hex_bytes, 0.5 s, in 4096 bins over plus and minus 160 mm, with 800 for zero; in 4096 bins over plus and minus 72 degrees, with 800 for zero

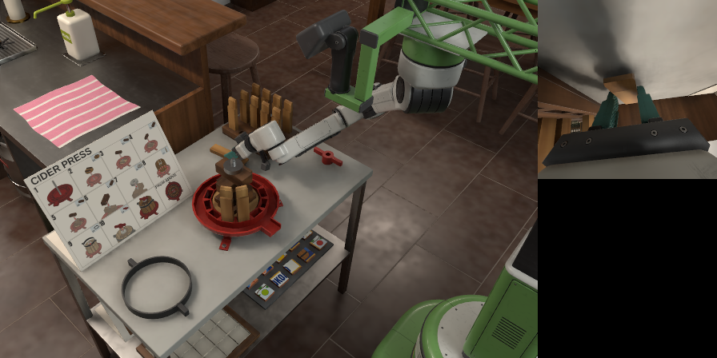R -128 1150 1338, -58 70 41, -57 0 -82, 35. Base. Camera 1172, 0 69 72, 100 0 0

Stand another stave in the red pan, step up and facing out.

7BC8067C17FB80B7FEFFF800800800
